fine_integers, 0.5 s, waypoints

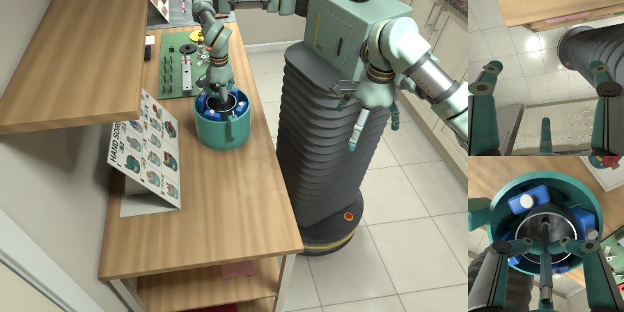R 457 -107 1030, 0 -1 -100, -19 -98 2, 7, tips 0 -11 132, 10 6 132, -11 6 132. L 276 347 1188, 0 0 -100, 1 -100 0, 142, tips 0 82 147, 71 -41 147, -71 -41 147. Base. Camera 838 748 1780, -29 -59 -75, -88 47 -3
45690,-10693,103038,31128,-2945,-41,691,0,-1058,13189,1012,601,13215,-1054,577,13215,27618,34673,118811,31391,100,-49,14210,0,8214,14685,7110,-4116,14651,-7126,-4113,14674,0,0,0

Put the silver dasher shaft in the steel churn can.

45653,-10722,101878,31139,-2936,-35,1068,0,543,11889,-1588,-499,10214,1488,-844,10568,27614,34750,118792,31414,101,-37,14210,0,8218,14705,7107,-4106,14656,-7125,-4105,14679,9,31,5
